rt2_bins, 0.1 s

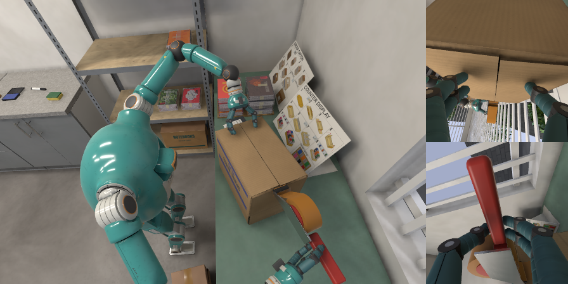R 628 -409 313, 86 52 5, -7 21 -98, 16, tips 0 -17 145, 12 15 147, -12 18 147. L 498 89 317, 15 -66 -73, 95 29 -7, 89, tips 0 54 145, 12 -54 147, -12 -52 147. Base. Camera 376 -539 1015, -2 63 -78, 99 -7 -9

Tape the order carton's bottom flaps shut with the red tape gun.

0 128 128 128 128 128 128 253 128 128 128 128 128 128 128 128 128 128 128 128 128 128 128 73 128 128 128 128 129 128 128 128 128 128 128 128
